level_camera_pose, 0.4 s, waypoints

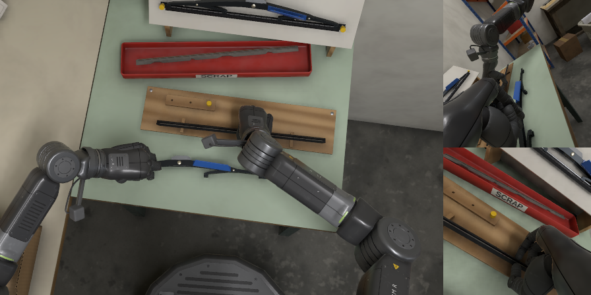R 53 1263 344, -12 99 -4, 11 5 99, 1, tips 17 34 106, 19 57 108, 7 43 67, -10 40 60, -21 40 54. L -155 1205 227, 29 96 3, -95 29 -11, 0, tips 21 -44 80, 17 -48 125, 6 -43 74, -10 -41 66, -23 -38 60. Base. Camera 1272, 0 97 24, 100 0 0
R513816336488599496511505599001t500500500i500500500m500500500r500500500l500500500 L461801307529596503405529489000t500500500i500500500m500500500r500500500l500500500 B500500500

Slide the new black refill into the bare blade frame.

R513811336488599496511505599001t500502499i501496498m500500498r500501499l500501499 Lt500499500l500500501
